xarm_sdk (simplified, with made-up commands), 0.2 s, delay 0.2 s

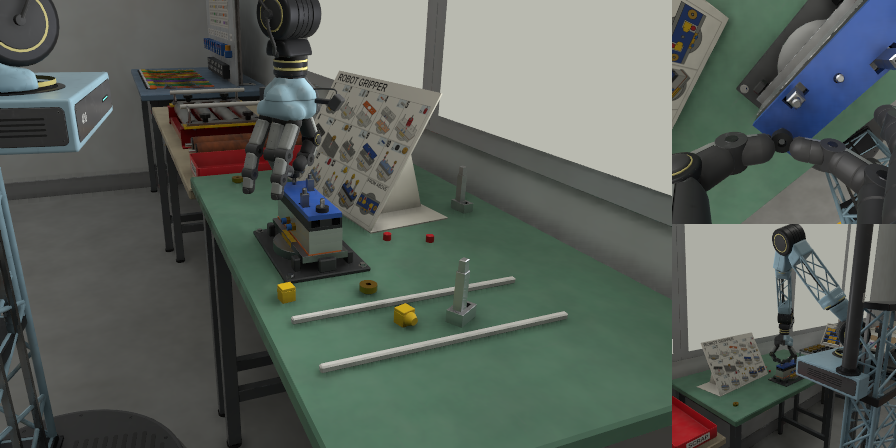R 513 -1 129, 1 2 -100, -67 -75 -2, 13, tips 0 -21 158, 30 95 176, 0 15 160, -30 95 176. Base. Camera 371 -1009 423, 20 91 -36, 98 -21 1
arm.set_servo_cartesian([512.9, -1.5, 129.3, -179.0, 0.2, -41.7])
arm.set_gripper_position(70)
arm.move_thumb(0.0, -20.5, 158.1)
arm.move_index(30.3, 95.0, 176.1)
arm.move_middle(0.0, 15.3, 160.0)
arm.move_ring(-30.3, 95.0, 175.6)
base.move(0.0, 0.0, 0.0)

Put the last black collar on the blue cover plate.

arm.set_servo_cartesian([513.1, -1.5, 119.9, -178.9, 0.2, -41.7])
arm.set_gripper_position(0)
arm.move_thumb(0.0, -15.6, 155.1)
arm.move_index(30.3, 95.2, 176.0)
arm.move_middle(0.0, 7.4, 155.9)
arm.move_ring(-30.3, 95.1, 175.5)
